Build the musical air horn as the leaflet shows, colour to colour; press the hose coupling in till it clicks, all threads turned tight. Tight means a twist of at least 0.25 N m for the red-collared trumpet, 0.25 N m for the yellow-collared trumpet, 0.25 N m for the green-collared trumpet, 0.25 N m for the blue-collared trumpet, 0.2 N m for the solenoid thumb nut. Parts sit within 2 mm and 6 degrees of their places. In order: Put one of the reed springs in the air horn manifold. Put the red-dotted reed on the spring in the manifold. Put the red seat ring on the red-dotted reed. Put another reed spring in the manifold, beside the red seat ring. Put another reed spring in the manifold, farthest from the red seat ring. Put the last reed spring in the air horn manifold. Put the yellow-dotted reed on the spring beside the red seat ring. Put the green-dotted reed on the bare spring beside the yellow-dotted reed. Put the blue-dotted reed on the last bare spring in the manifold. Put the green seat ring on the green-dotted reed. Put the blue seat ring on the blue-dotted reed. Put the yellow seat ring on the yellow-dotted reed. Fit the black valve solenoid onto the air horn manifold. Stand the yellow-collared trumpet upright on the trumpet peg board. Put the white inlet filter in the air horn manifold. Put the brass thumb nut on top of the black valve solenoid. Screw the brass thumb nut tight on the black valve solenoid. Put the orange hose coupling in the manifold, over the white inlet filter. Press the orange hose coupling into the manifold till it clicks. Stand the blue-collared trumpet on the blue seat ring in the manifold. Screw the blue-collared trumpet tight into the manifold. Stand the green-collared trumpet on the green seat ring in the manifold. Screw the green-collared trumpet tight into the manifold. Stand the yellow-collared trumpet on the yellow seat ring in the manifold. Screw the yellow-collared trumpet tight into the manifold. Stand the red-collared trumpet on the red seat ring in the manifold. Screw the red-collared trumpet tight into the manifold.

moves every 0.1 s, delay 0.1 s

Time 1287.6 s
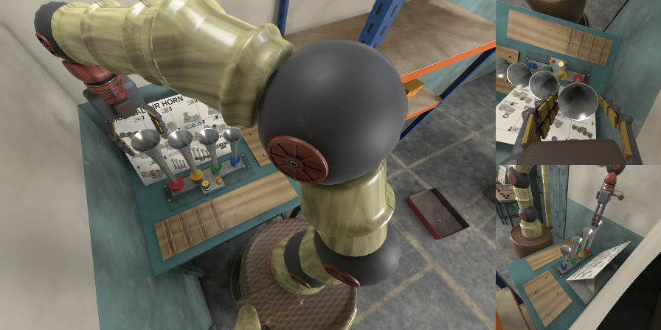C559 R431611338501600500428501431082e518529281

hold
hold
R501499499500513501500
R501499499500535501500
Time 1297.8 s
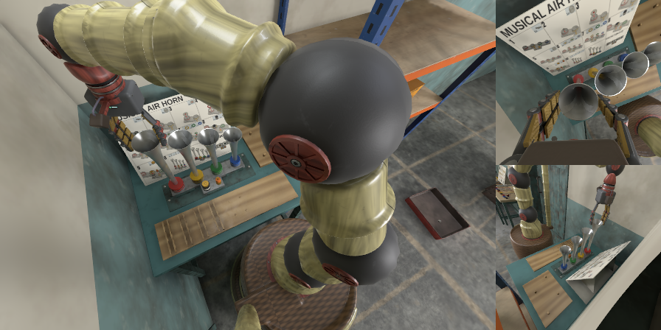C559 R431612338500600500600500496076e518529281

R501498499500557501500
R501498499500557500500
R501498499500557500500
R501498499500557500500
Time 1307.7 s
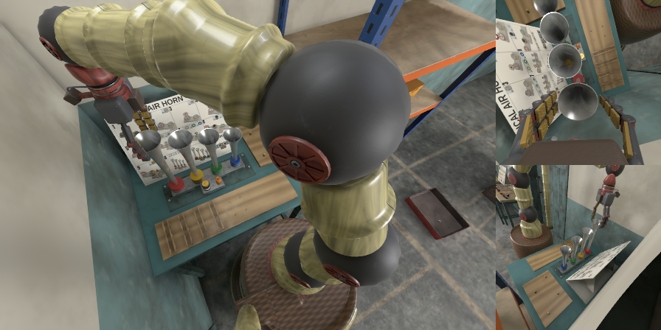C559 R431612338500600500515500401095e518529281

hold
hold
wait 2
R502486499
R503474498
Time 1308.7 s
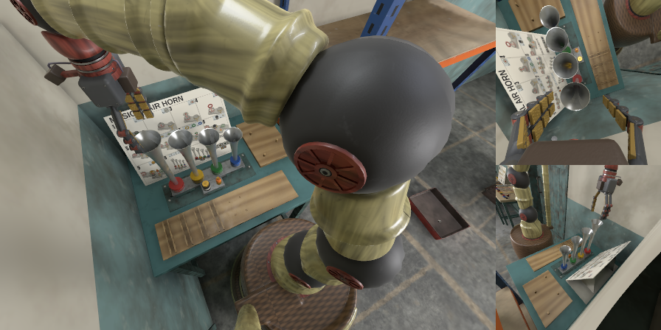C559 R435597335500600501515501401102e522527278

R548493469
R547497470
R536499476
R524500484
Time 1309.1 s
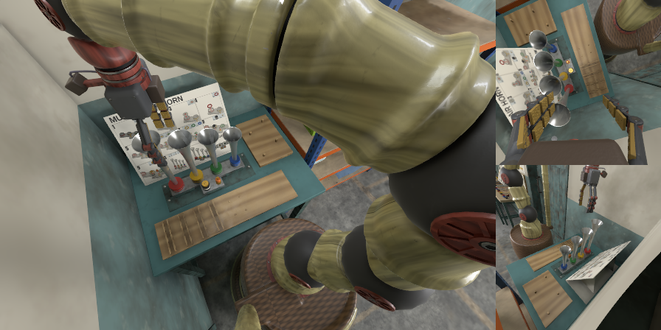C559 R453595323499600501515501401102e539525267

R512500492
hold
hold
hold
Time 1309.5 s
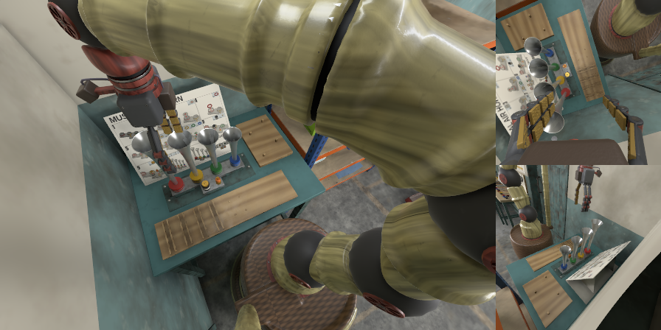C559 R457595320500600501515501401102e545525263

hold
hold
hold
hold
hold
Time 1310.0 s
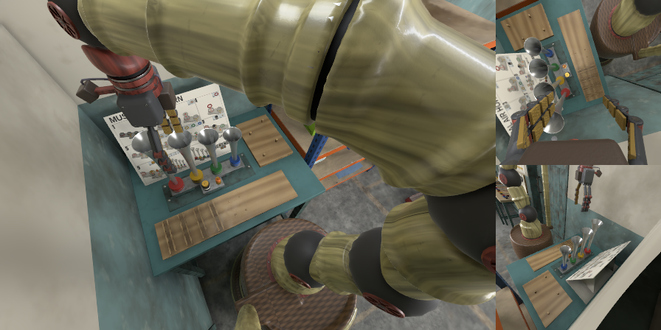C559 R457595320500600500515500401102e545525263

hold
hold
hold
hold
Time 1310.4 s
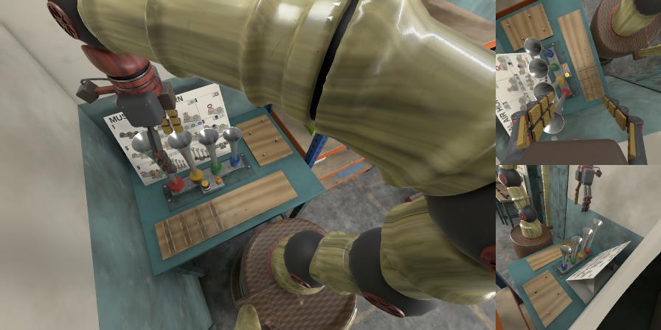C559 R457595320500600500515500401102e545525263

hold
hold
hold
hold
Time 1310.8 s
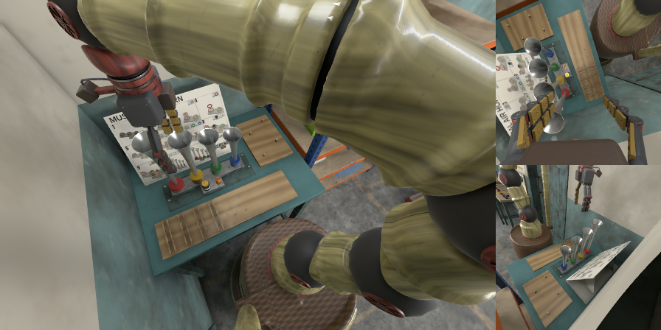C559 R457595320500600500515500401102e545525263

done
